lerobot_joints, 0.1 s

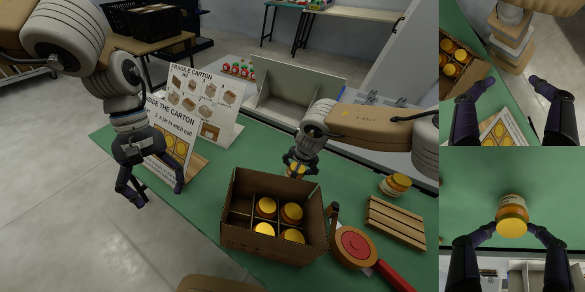R joints 91 5 -122 59 -60 -4 85, 547 -212 79, 30 -16 -94, 47 88 0, 48, tips 0 -33 146, 0 32 146. L joints 121 34 -108 118 -63 43 123, 265 168 282, -36 -23 -90, -54 84 0, 60, tips 0 38 146, 0 -38 147. Torso joints 516. Base. Camera 101 13 626, 68 11 -72, 16 -99 0
{"right_j1.pos": 90.8, "right_j2.pos": 5.4, "right_j3.pos": -122.0, "right_j4.pos": 58.5, "right_j5.pos": -60.2, "right_j6.pos": -4.1, "right_j7.pos": 85.4, "right_grip.pos": 38, "right_thumb_x.pos": 0.0, "right_thumb_y.pos": -33.1, "right_thumb_z.pos": 145.5, "right_index_x.pos": 0.0, "right_index_y.pos": 31.9, "right_index_z.pos": 146.1, "left_j1.pos": 121.0, "left_j2.pos": 34.3, "left_j3.pos": -108.3, "left_j4.pos": 118.2, "left_j5.pos": -63.2, "left_j6.pos": 43.3, "left_j7.pos": 123.0, "left_grip.pos": 47, "left_thumb_x.pos": 0.0, "left_thumb_y.pos": 38.3, "left_thumb_z.pos": 145.8, "left_index_x.pos": 0.0, "left_index_y.pos": -38.1, "left_index_z.pos": 146.9, "t1.pos": 515.9, "forward.pos": 0.0, "left.pos": 0.0, "turn_left.pos": 0.0}

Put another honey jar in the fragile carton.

{"right_j1.pos": 95.5, "right_j2.pos": 6.6, "right_j3.pos": -119.9, "right_j4.pos": 62.4, "right_j5.pos": -63.5, "right_j6.pos": -2.8, "right_j7.pos": 84.6, "right_grip.pos": 27, "right_thumb_x.pos": 0.0, "right_thumb_y.pos": -7.8, "right_thumb_z.pos": 137.7, "right_index_x.pos": 0.0, "right_index_y.pos": -4.0, "right_index_z.pos": 133.1, "left_j1.pos": 121.0, "left_j2.pos": 34.4, "left_j3.pos": -108.3, "left_j4.pos": 118.3, "left_j5.pos": -63.2, "left_j6.pos": 43.3, "left_j7.pos": 123.1, "left_grip.pos": 48, "left_thumb_x.pos": 0.0, "left_thumb_y.pos": 37.8, "left_thumb_z.pos": 145.8, "left_index_x.pos": 0.0, "left_index_y.pos": -37.5, "left_index_z.pos": 146.9, "t1.pos": 516.1, "forward.pos": 0.0, "left.pos": 0.0, "turn_left.pos": 0.0}
